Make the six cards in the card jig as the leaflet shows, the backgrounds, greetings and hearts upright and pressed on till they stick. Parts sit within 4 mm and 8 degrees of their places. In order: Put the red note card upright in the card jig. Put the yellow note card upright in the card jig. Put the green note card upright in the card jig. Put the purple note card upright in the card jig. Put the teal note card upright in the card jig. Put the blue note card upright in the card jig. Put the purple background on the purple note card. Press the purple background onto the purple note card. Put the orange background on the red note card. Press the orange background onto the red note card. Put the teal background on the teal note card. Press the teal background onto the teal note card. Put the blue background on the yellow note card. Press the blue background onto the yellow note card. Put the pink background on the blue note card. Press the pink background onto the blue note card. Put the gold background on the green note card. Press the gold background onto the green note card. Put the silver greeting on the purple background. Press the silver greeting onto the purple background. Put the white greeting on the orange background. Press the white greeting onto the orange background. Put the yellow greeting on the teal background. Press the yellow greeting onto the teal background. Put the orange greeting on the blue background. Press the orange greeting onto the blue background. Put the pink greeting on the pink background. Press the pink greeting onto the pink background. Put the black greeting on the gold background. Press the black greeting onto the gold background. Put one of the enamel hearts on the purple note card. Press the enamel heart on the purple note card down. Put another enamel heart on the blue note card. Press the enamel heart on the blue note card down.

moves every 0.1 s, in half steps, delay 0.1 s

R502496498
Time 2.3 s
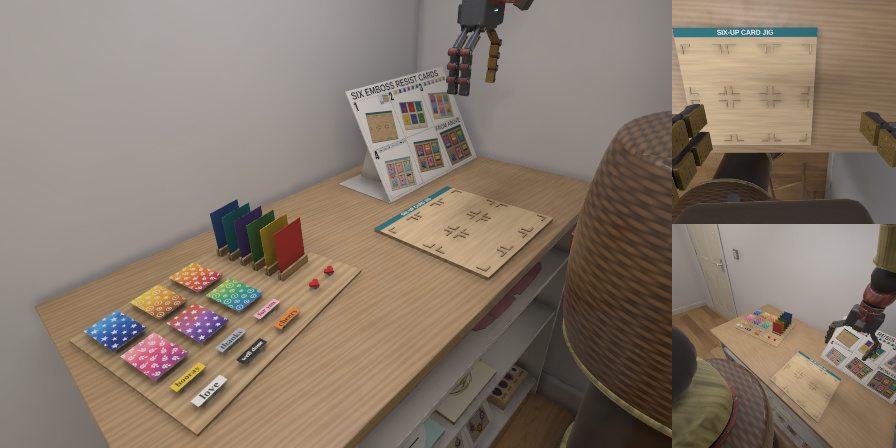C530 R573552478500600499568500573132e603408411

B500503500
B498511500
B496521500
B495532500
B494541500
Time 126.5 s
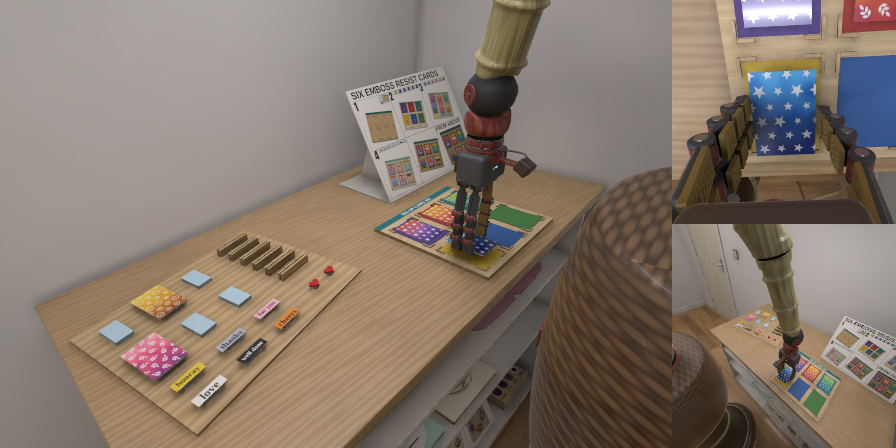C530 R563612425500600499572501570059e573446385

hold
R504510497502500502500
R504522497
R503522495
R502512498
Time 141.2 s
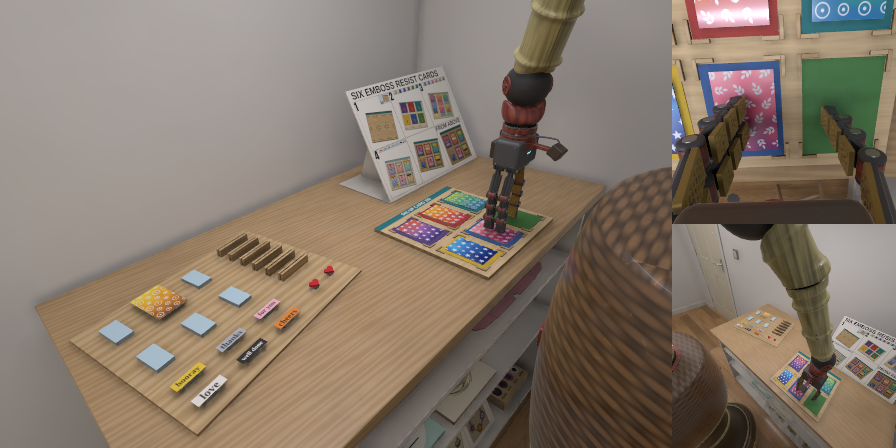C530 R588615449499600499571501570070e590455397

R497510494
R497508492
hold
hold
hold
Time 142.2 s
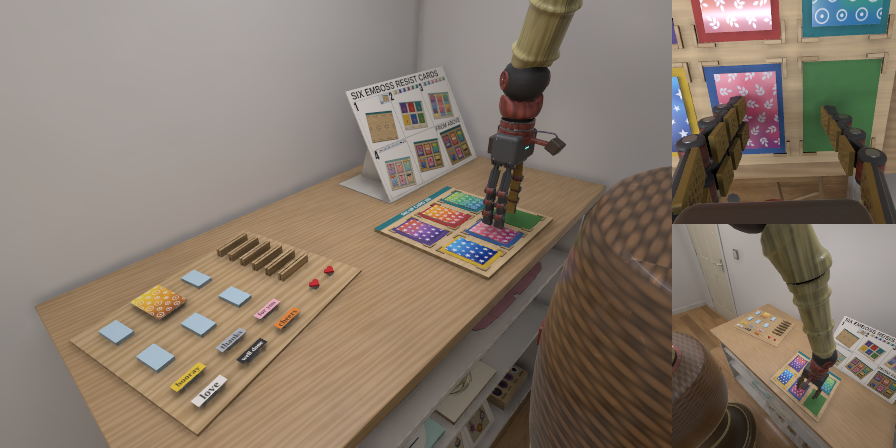C530 R584608448500600499571500570070e586449393

R404470467500498500500
R394492464500496500500
R392496467500494502500
R394498464
R394498464498496502500
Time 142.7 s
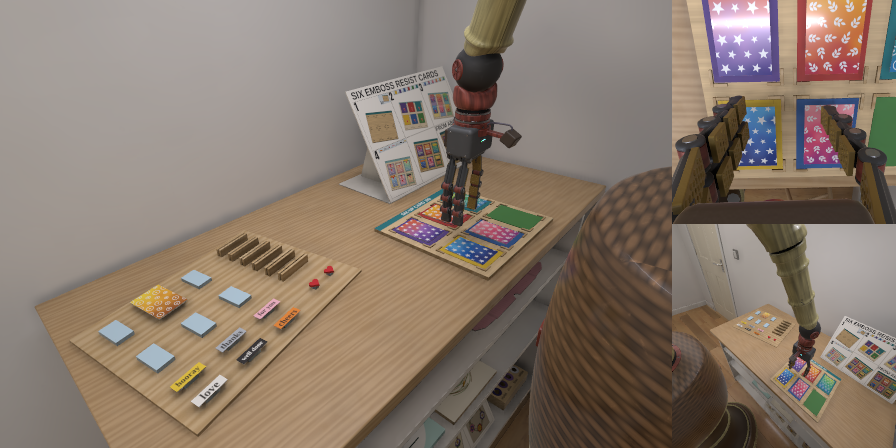C530 R556605439501600500569500572070e570445387

R394498462498496502500
R394496462500496502500
R392496463500496502500
R392498463498496502500
R392498465498494502500
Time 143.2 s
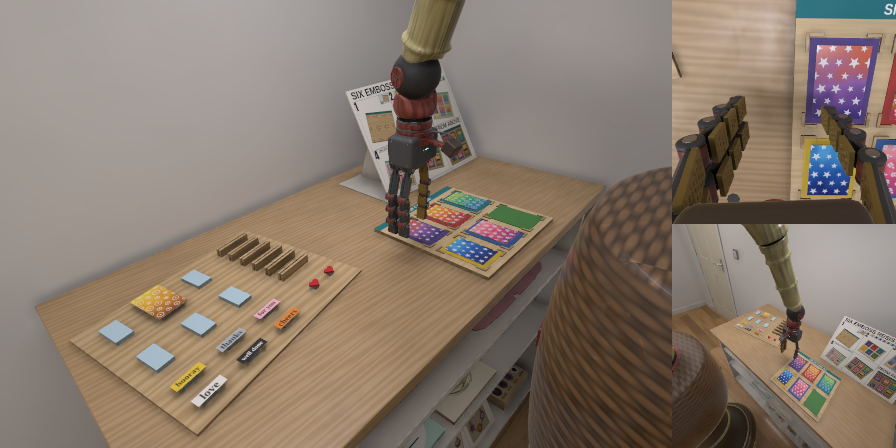C530 R528604430501600500567500575070e553445382

R394498464
R394498462500496502500
R394498462500496502500
R394496464498496502500
R394496466498496502500
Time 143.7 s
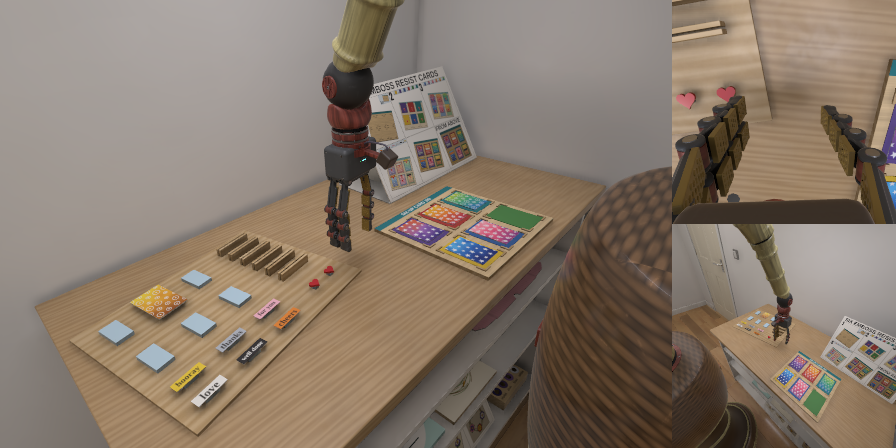C530 R499605421501600500564499577070e537448375

R396498464500496502500
R394496466500496502500
R396496464498494502500
R394496466
R396498466500496502500
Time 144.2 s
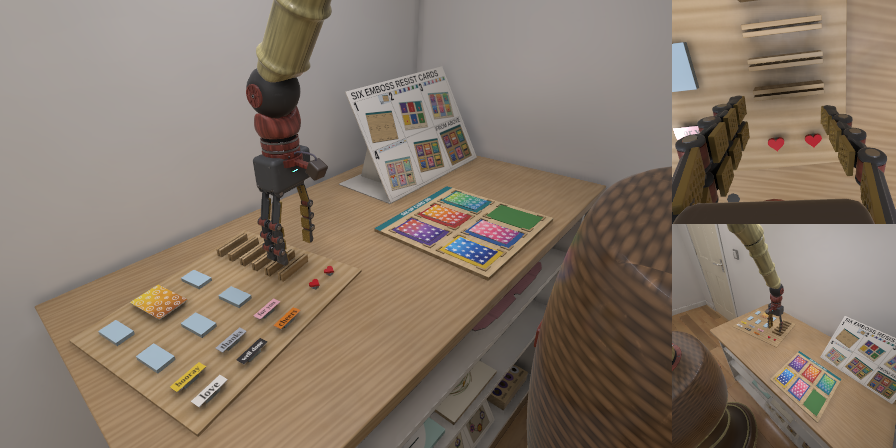C530 R470605411501600500560500580070e522454369

R398496466500496502500
R398496466500496502500
R398496466499496504500
R399496468499496504500
R399496468500496502500
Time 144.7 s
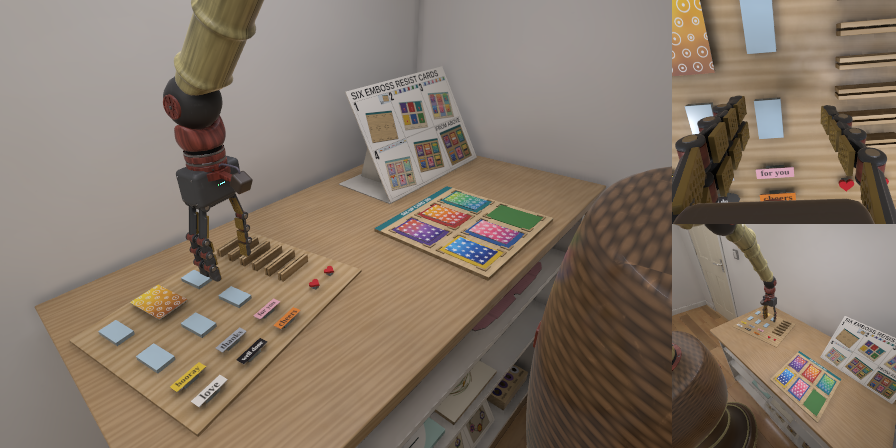C530 R441605402500600500557500582070e508464362

R398498466500496502500
R401504467
R418518472
R439528479
R470520489
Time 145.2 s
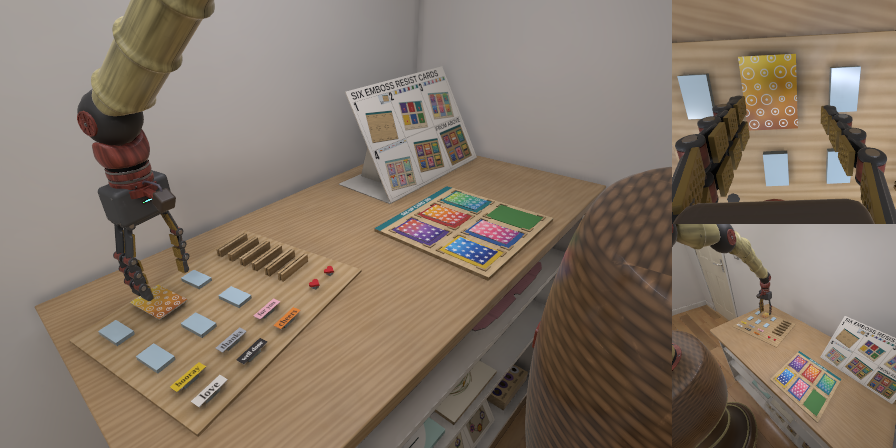C530 R417609395501600500556499583070e496480357

hold
hold
Re500532502
hold
hold
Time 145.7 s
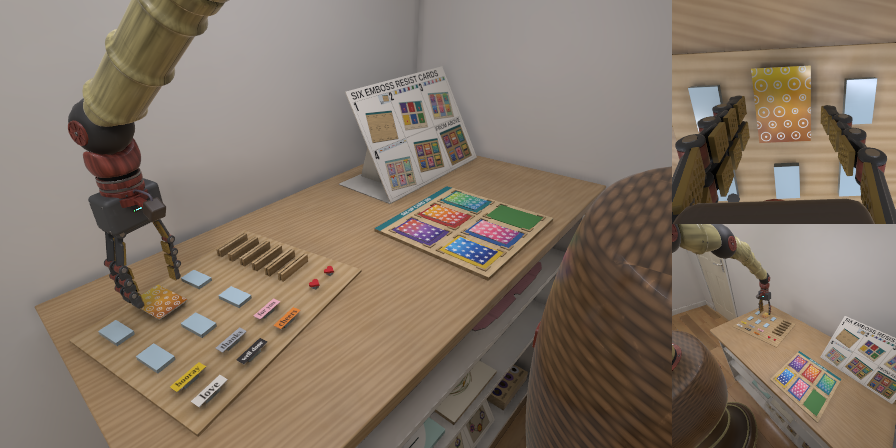C530 R416610394500600500556500583070e496482357

R502516500
R502534500
R504532499500500498500
R502514500
R502502500
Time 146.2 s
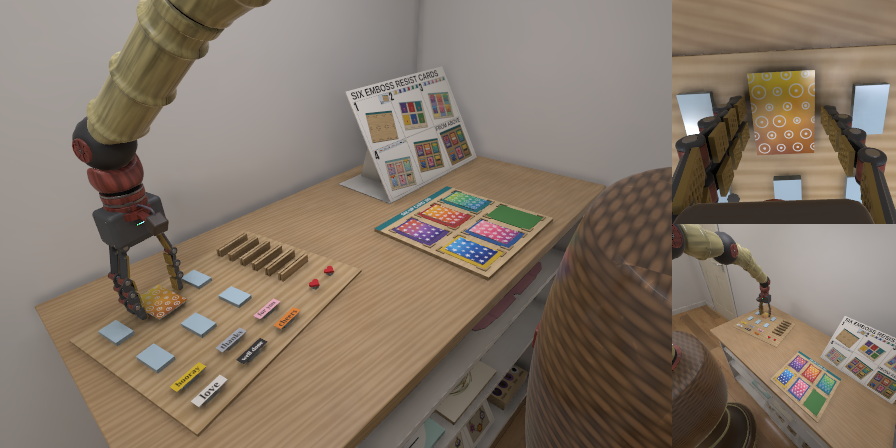C530 R415616394501600500556500583070e495487357

hold
R504496499
hold
hold
hold
hold
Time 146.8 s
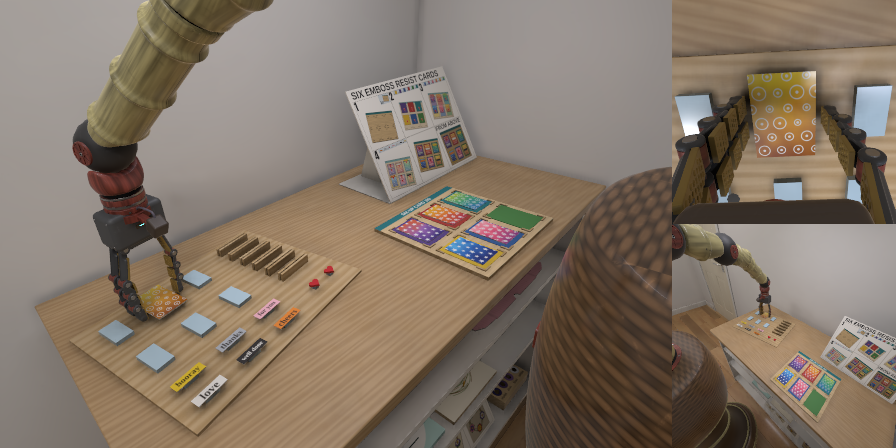C530 R415617394501600500556500583070e495488357

R506494499
hold
hold
hold
R502496500500500500487
hold
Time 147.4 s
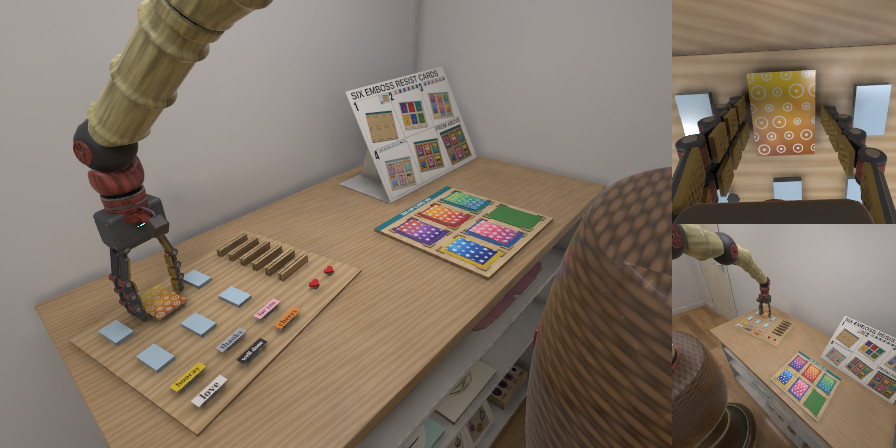C530 R416616394501600500556500583070e495488357

hold
hold
hold
hold
hold
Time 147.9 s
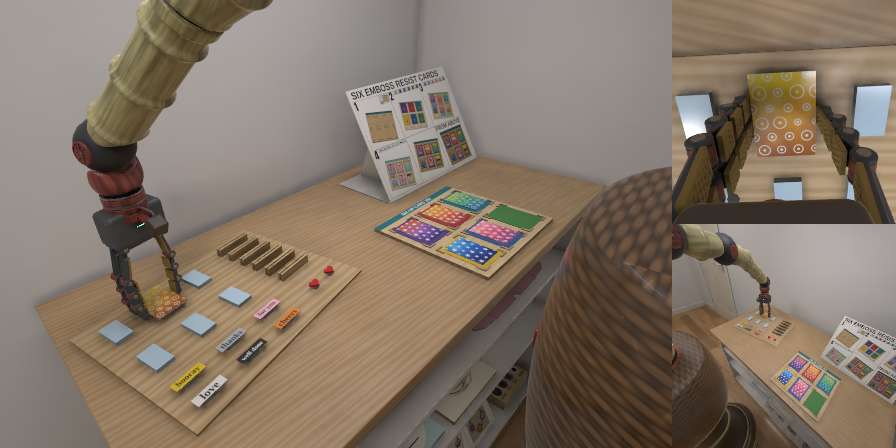C530 R415617394501600500556500583060e495488357

R504496499500500502496
hold
hold
R506490501
R521464506e511490504
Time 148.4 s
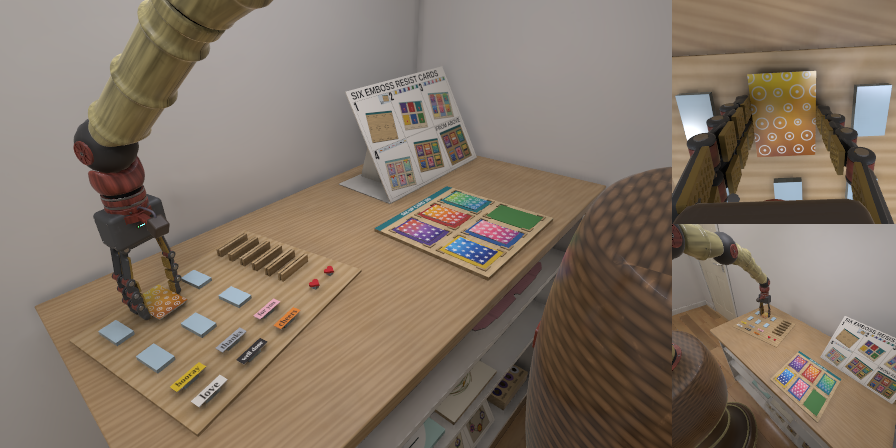C530 R416616394500600500556500583059e495487357

R541436513
R571438524
R598464533498502498500
R608486537498504498500
R607494539500504498500
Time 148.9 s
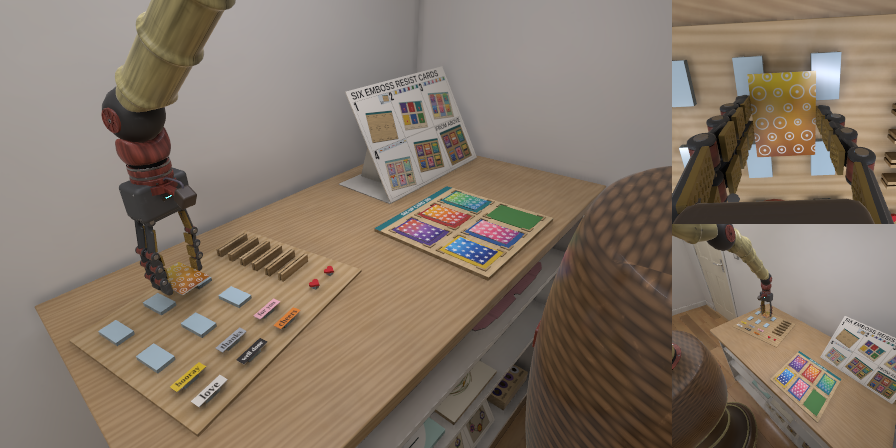C530 R432606400499600500557501582059e507469361

R606498538500504498500
R606498536500504498500
R608496537500504498500
R610496537502504498500
R610496537502504498500
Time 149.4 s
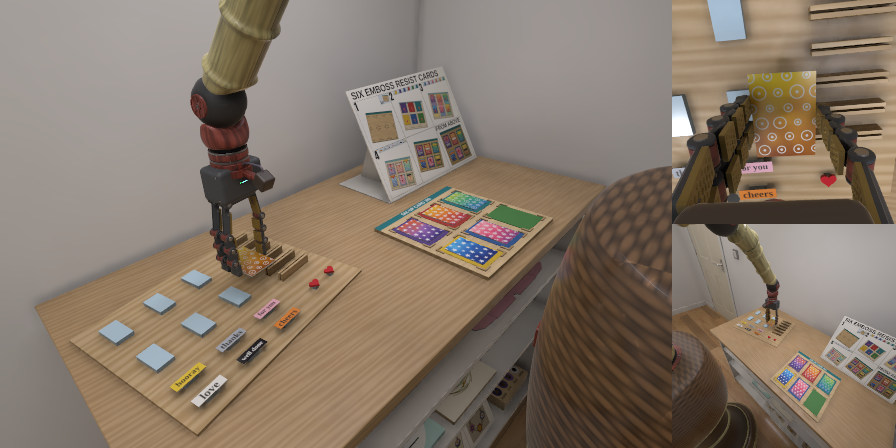C530 R461606410500600499560501580059e520458368

R608498537500504498500
R606498538500504500500
R608498537500504498500
R608496537500504498500
R608496537500504498500
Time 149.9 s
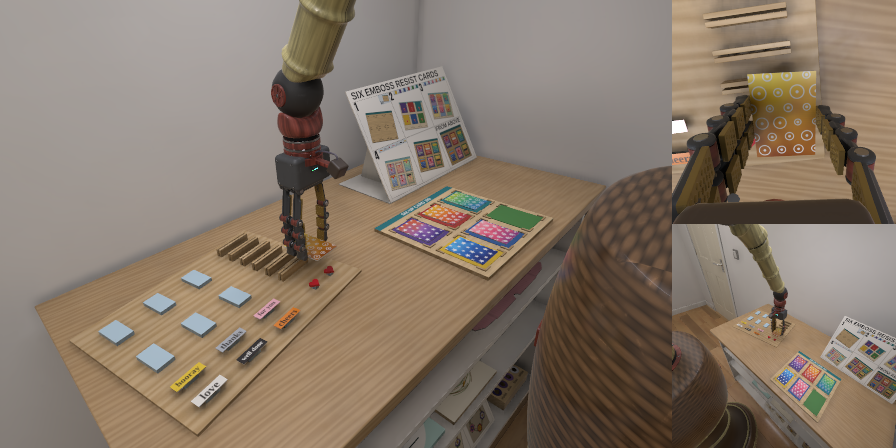C530 R489606420500600499563501578059e535452375

R608496537502504500500
R608498537502504498500
R606498538502504498500
R608498535500504498500
R608498537500504498500
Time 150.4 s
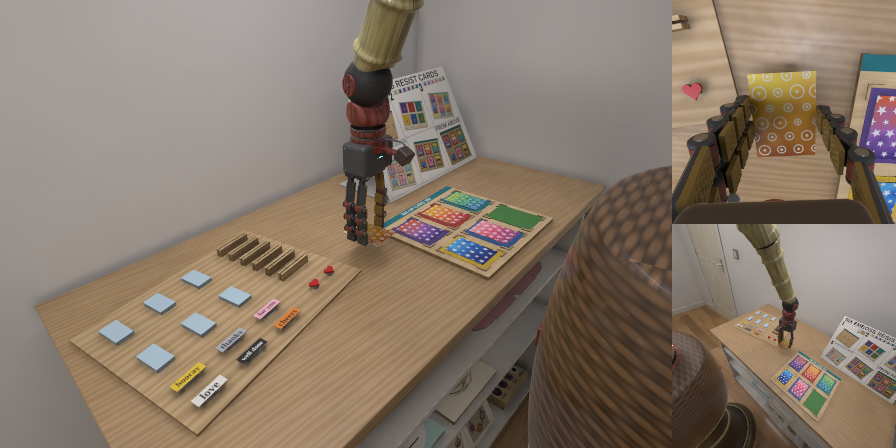C530 R518606430500600499565501576059e551449382

R606496538500504498500
R606496536502504498500
R606496536502504498500
R606498536502504498500
R606496538500504498500
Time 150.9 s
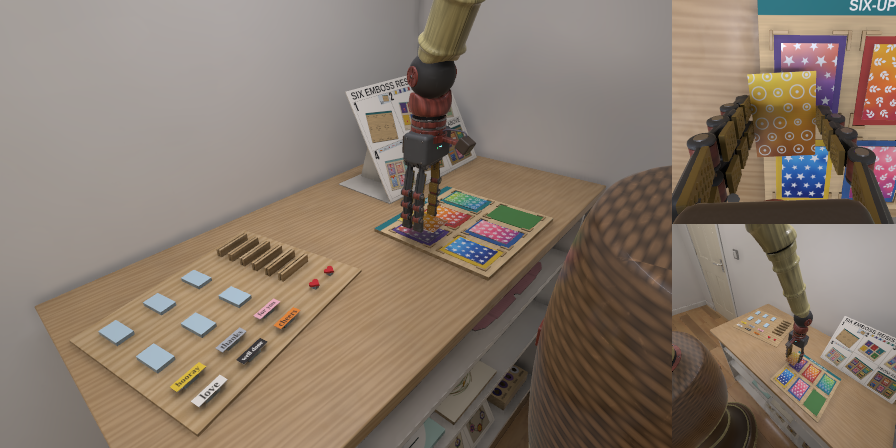C530 R547606440500600499568501573059e567448388

R606496536500504498500
R606496536
R606498534502504498500
R606498536
R606500536502504498500
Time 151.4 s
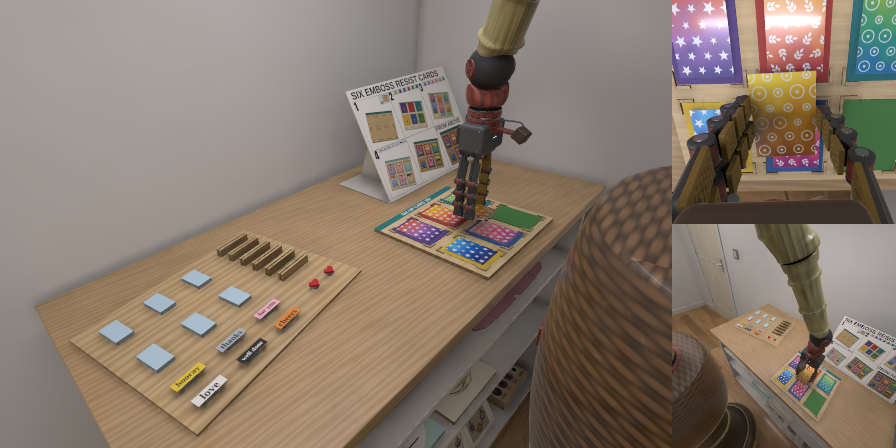C530 R575606450500600498571501571059e584450394

R602506534
R585520529
R563532521
R534524510
hold
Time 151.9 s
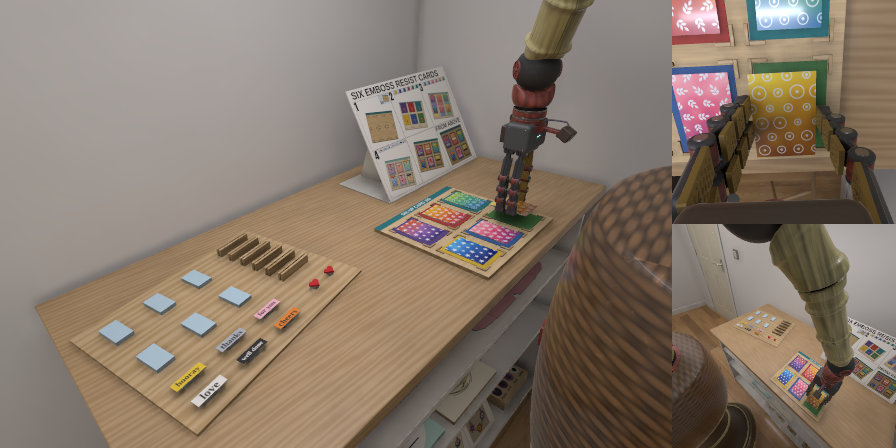C530 R598612458500600498571501570059e595457399

hold
hold
hold
hold
R500498500
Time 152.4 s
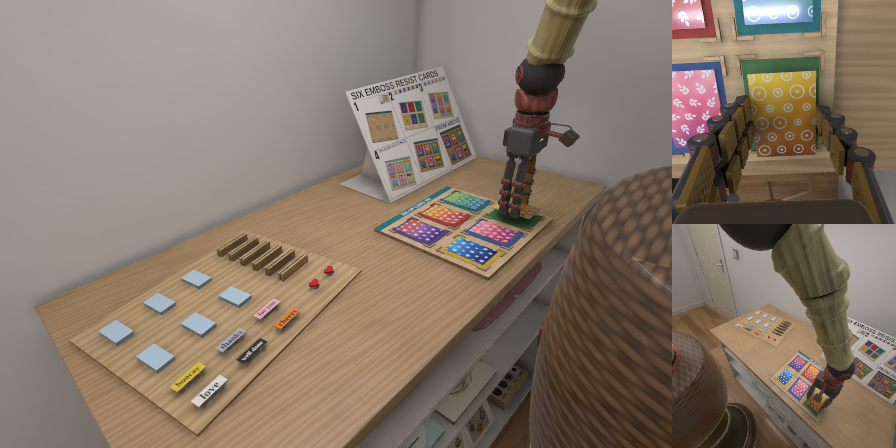C530 R598612458501600499571500570059e595456399

R498498498
hold
hold
hold
hold
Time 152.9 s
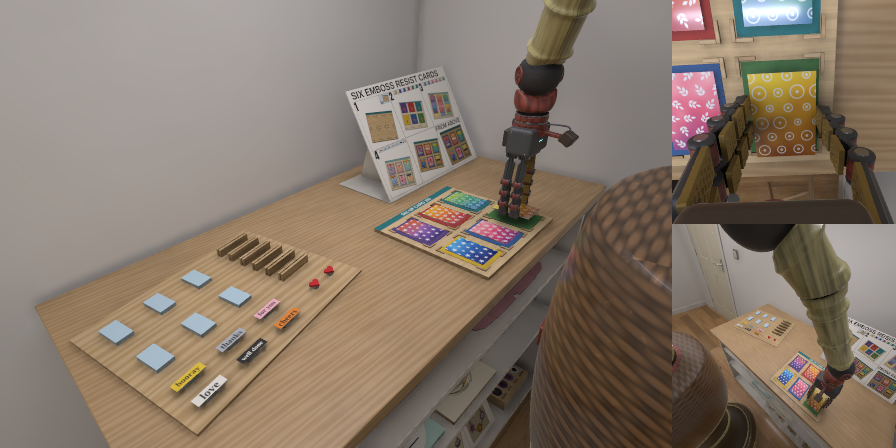C530 R597612458501600499571500570059e595457399

R499510496500500502500
R499522496
R499520496502500502500
R500510498502500502500
hold
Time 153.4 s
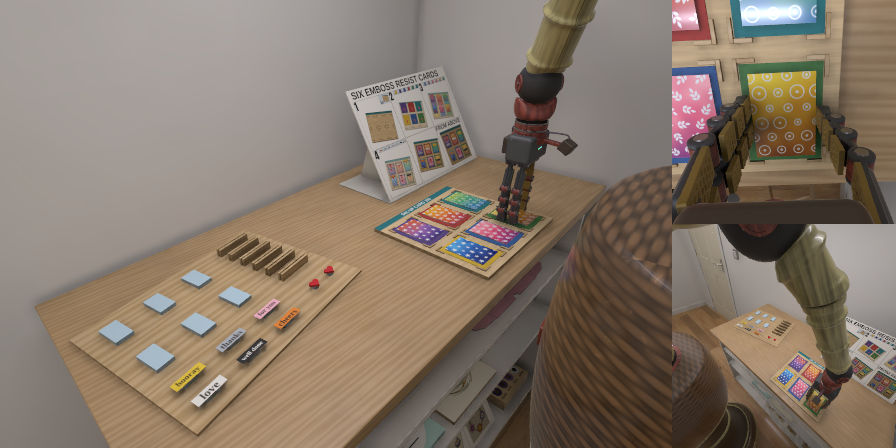C530 R597617458499600499571501570059e595460400

hold
R499500496500500500511
hold
hold
hold
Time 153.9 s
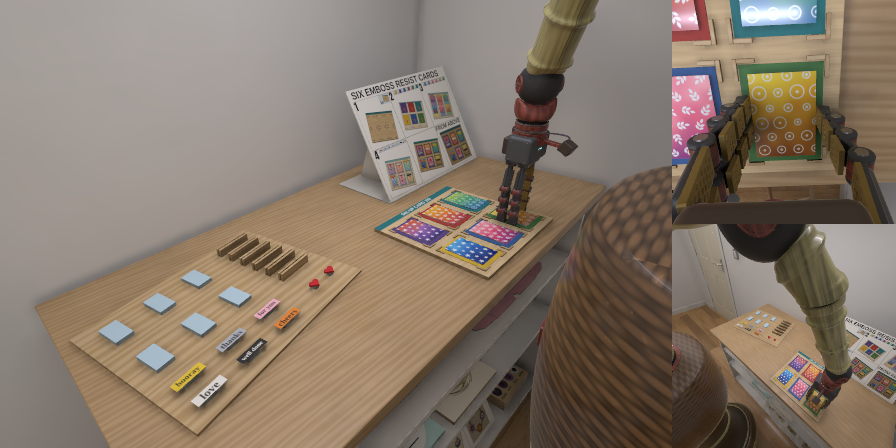C530 R597617458499600500571501570060e595460400

hold
hold
R502494498
R502486498
R505480503
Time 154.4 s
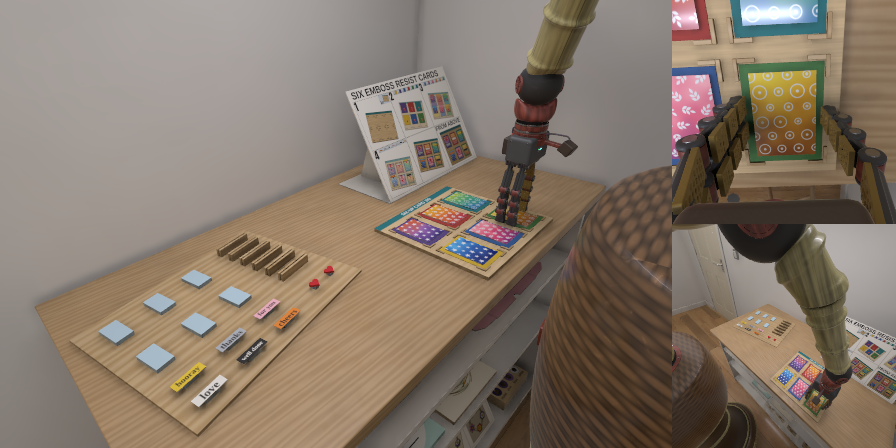C530 R597616458499600499571501570071e595459400

R529484527
R551496548500500498500
R539504538
R515508514
R499508496
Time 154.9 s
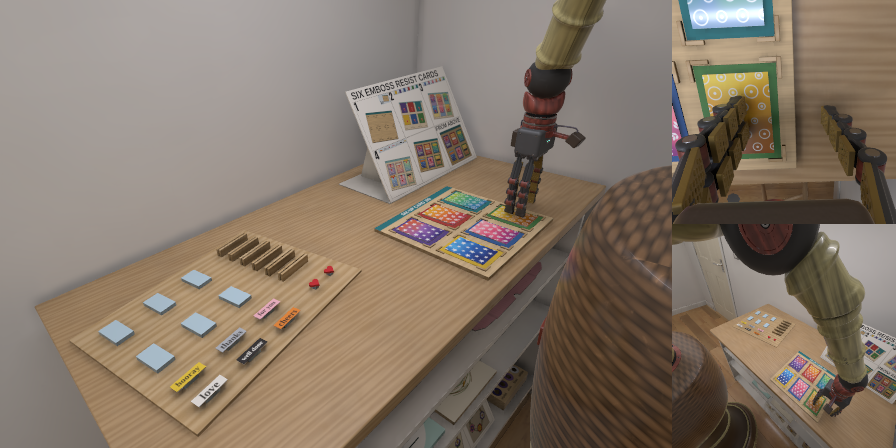C530 R605616466500600499571501570071e599463403

R497508492
R497510492
hold
hold
R499506496
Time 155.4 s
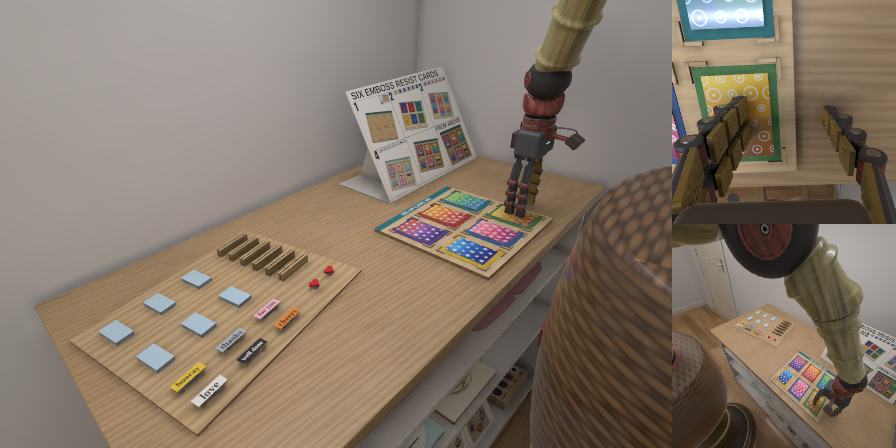C530 R605617466499600499571501570071e600464403

R499496494
R499486496502500498500
R499486494
hold
hold
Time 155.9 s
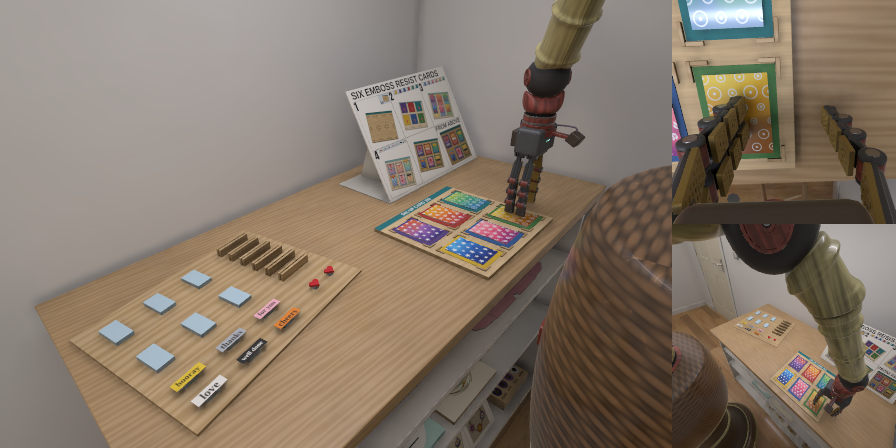C530 R605615465500600499571501570071e599462403

R500494500
hold
hold
hold
R499494496
hold
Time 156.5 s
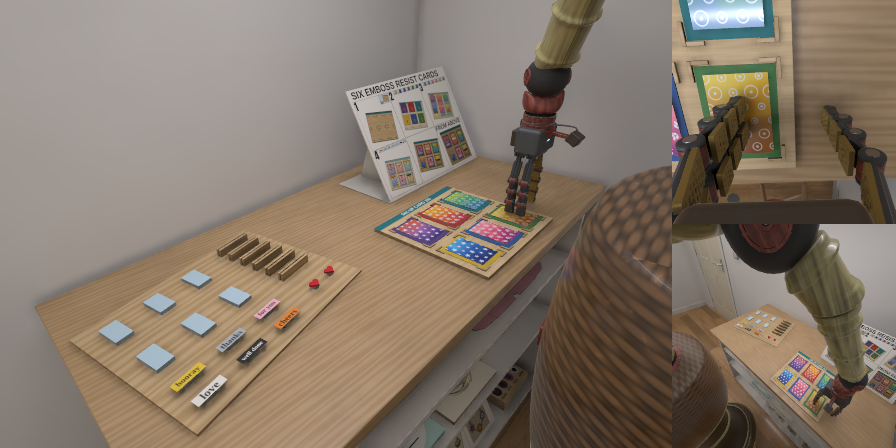C530 R605615466500600499571501570071e599462403

hold
hold
R486462490500500500460e491482485
R470432479500502500460e480456469
R442434460500510500460
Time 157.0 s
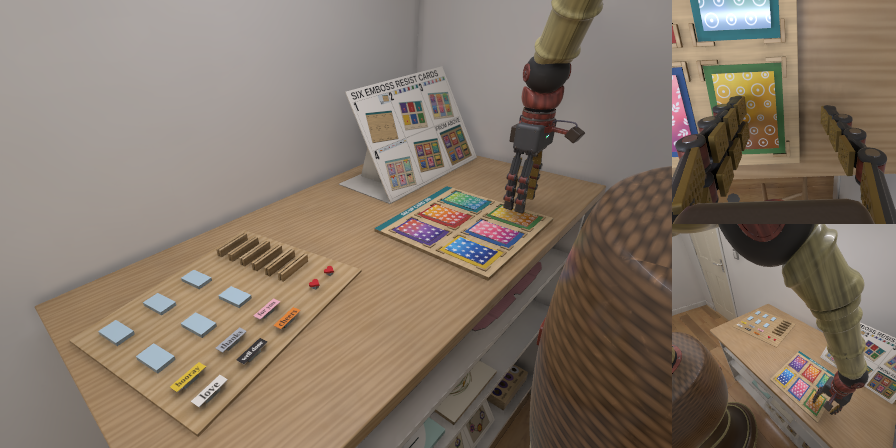C530 R602608464500600499572500570071e597456398

R420460441500520500500
R407484438498524500460
R406494440498526502464
R406498440498528502500
R405498438500528502500
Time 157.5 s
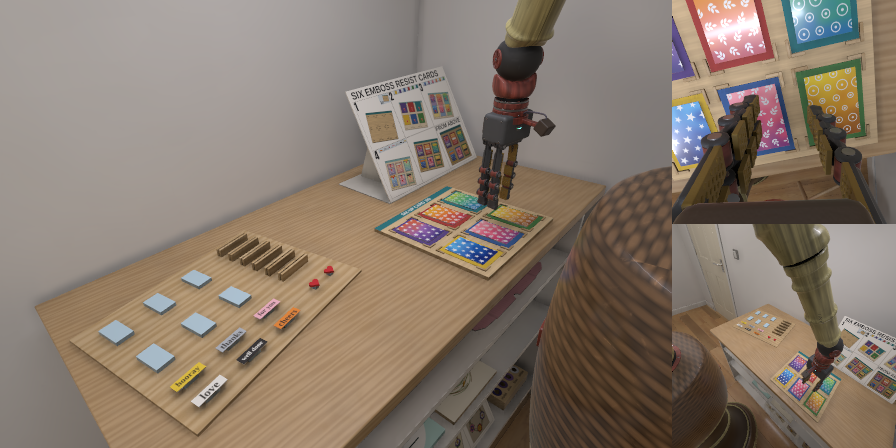C530 R578603449500600499585500552036e584447390

R405496434500528502500
R405496434498526502500
R405498436498526502500
R405498438498528500500
R405498436498528502500
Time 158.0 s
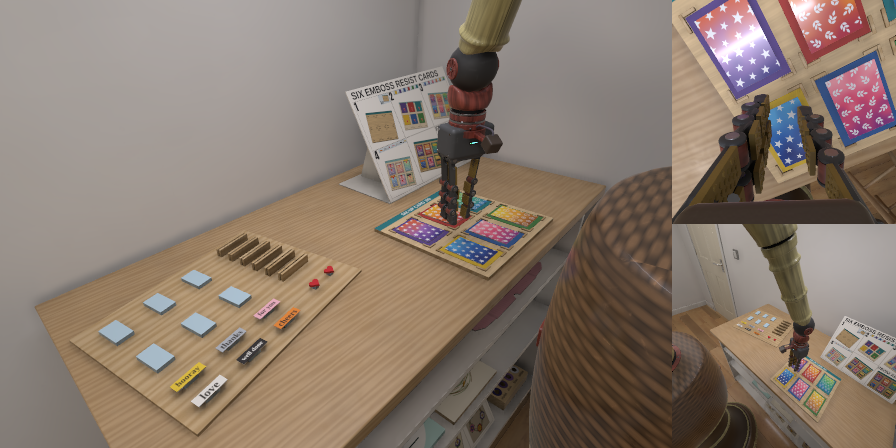C530 R553603432501600499596499529026e568443383

R405496436500528502500
R405498436500526502500
R405496436498526502500
R405496438498528502500
R405496438498528502500
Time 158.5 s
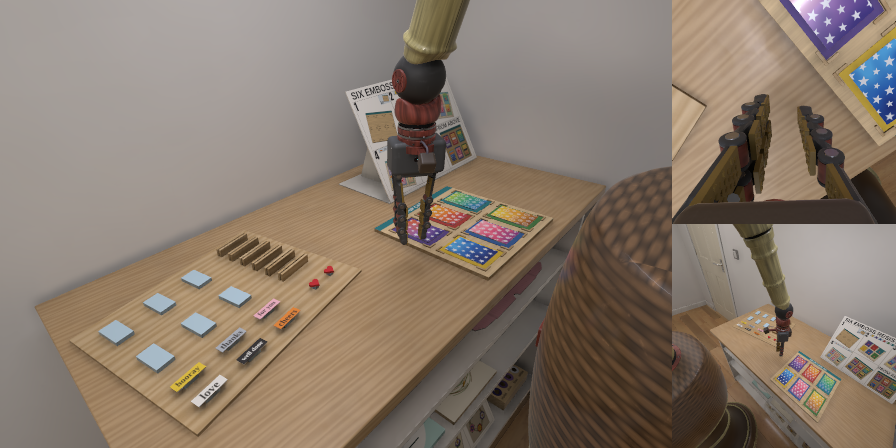C530 R527603416501600500600499504026e553441374

R405498438498526502500
R405498438500526502500
R405498438500528502500
R405496436498528502500
R405496438498528502500
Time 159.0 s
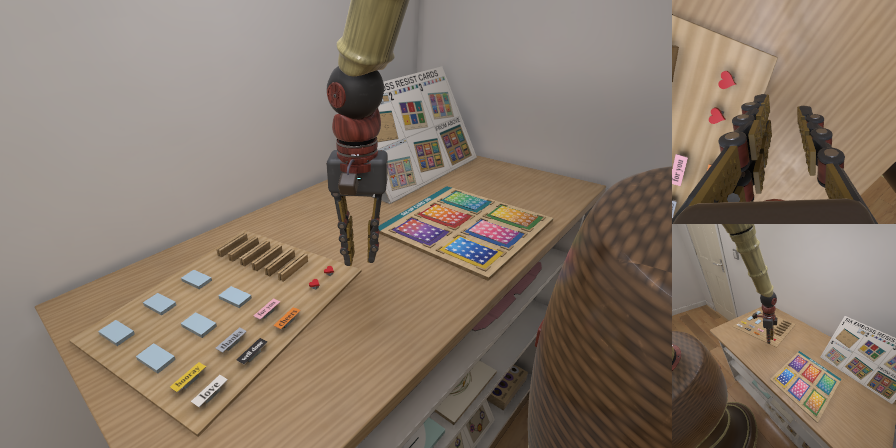C530 R502603399501600500598499478026e538442364

R406496440498526502500
R406496440498526502500
R405498438498528502500
R407498438498528502500
R408498440498526502500
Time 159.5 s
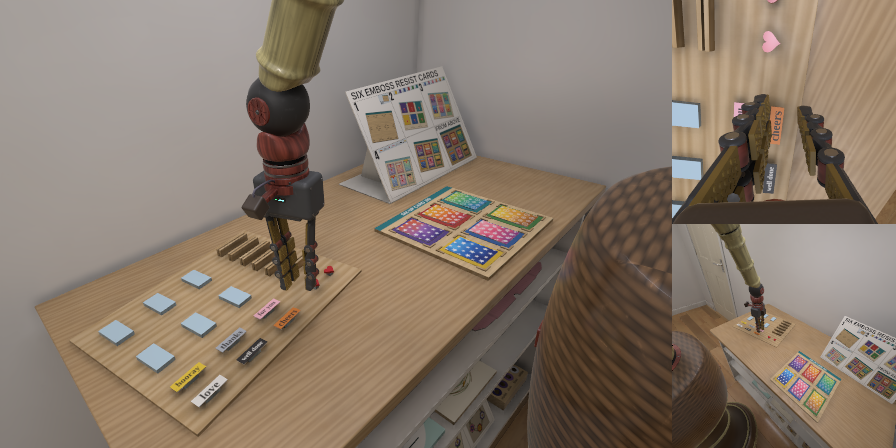C530 R476603382501600500589499454026e524445353

R408500442498520502500
R410508443498514502500
R428524452498508502500
R447536465
R474526482
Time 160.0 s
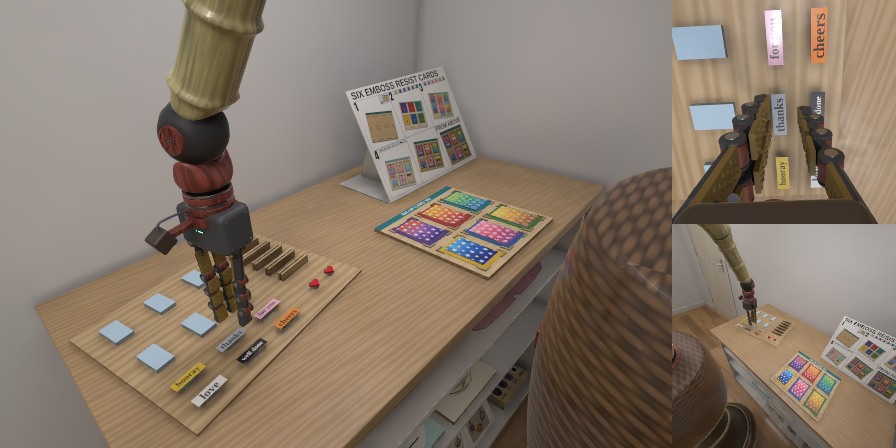C530 R455609369501600500583499444026e512454345

hold
hold
R504496501500500502500
R502498500
hold
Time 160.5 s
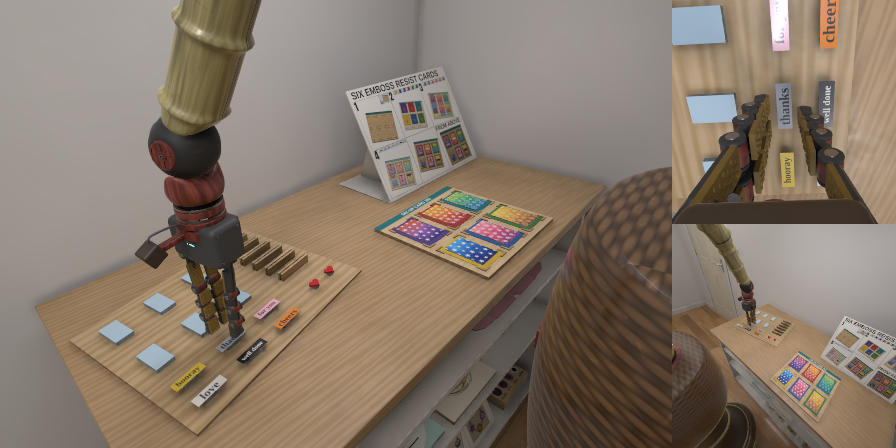C530 R454610368500600500583500444026e511455345

hold
hold
R504496501
R506496501
hold
